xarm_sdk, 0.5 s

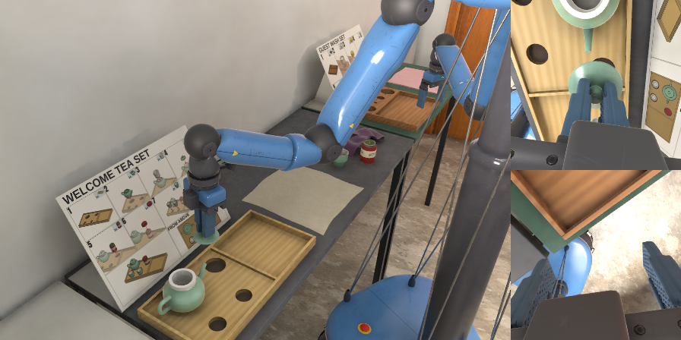R 401 -361 121, 4 -2 -100, 0 -100 2, 94. L 98 730 170, 0 3 -100, 98 18 1, 14. Base. Camera -683 1070 863, 72 -44 -54, -51 -86 1
right.set_servo_cartesian([401.0, -360.8, 121.2, 178.9, -2.3, 0.0])
right.set_gripper_position(850)
left.set_servo_cartesian([97.6, 730.3, 169.8, 179.7, -1.4, 100.2])
left.set_gripper_position(130)
base.move(0.0, 0.0, 0.0)

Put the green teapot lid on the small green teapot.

right.set_servo_cartesian([401.2, -360.9, 121.1, 178.9, -2.3, 0.0])
left.set_servo_cartesian([56.3, 804.2, 157.5, 180.0, -0.3, 100.2])
left.set_gripper_position(68)
base.move(0.2, 0.0, 0.0)
